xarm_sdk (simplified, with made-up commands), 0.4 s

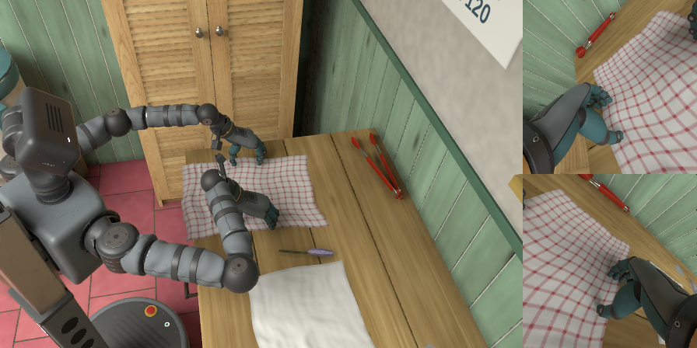R 405 -295 865, 0 0 -100, 68 -73 0, 62, tips 15 8 124, 21 85 125, 4 86 125, -13 86 122, -28 88 109. L 563 -138 865, 1 0 -100, -69 73 -1, 63, tips 15 -8 124, 21 -86 125, 4 -85 125, -13 -86 122, -28 -88 109. Camera -163 -738 1879, 53 39 -75, 60 -80 0
right.set_servo_cartesian([404.6, -295.1, 864.9, 179.9, 0.0, 43.1])
right.set_gripper_position(553)
right.move_thumb(15.0, 8.2, 124.2)
right.move_index(21.0, 85.1, 125.2)
right.move_middle(4.2, 86.1, 124.8)
right.move_ring(-12.5, 86.0, 121.8)
right.move_little(-27.5, 88.3, 109.2)
left.set_servo_cartesian([563.2, -137.7, 864.9, -179.7, 0.1, -136.5])
left.set_gripper_position(555)
left.move_thumb(14.9, -7.8, 124.5)
left.move_index(21.0, -85.7, 125.2)
left.move_middle(4.2, -85.3, 125.0)
left.move_ring(-12.5, -86.1, 121.7)
left.move_little(-27.6, -88.4, 109.1)

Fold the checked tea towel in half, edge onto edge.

right.set_servo_cartesian([404.2, -294.5, 860.5, 180.3, 0.3, 43.2])
right.set_gripper_position(368)
right.move_thumb(15.0, 13.2, 124.2)
right.move_index(21.0, 77.8, 125.2)
right.move_middle(4.3, 79.9, 125.0)
right.move_ring(-12.5, 78.4, 121.8)
right.move_little(-27.4, 80.9, 109.3)
left.set_servo_cartesian([562.3, -137.6, 859.4, -180.1, 0.0, -136.5])
left.set_gripper_position(370)
left.move_thumb(14.9, -12.8, 124.5)
left.move_index(21.0, -78.0, 125.2)
left.move_middle(4.2, -79.2, 124.8)
left.move_ring(-12.5, -78.5, 121.7)
left.move_little(-27.5, -79.8, 109.2)
